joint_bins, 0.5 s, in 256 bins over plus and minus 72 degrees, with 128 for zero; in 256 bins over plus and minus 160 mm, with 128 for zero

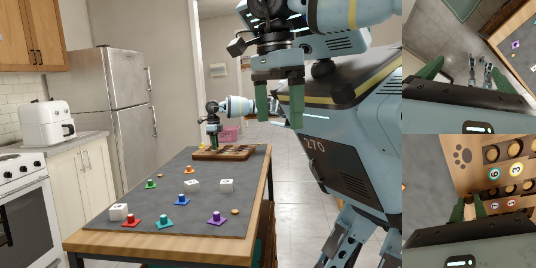R joints 133 114 -101 97 -96 95 22, 243 -686 923, 0 0 -100, -62 -78 0, 23. L joints -7 132 62 104 128 -98 50, 420 263 1188, 0 0 -100, 0 -100 0, 110. Torso joints 410. Base. Camera 707 758 1275, -26 -95 -18, -96 28 -10

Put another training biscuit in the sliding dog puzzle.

128 128 128 128 128 128 127 46 128 128 128 129 128 128 129 255 128 126 126 126
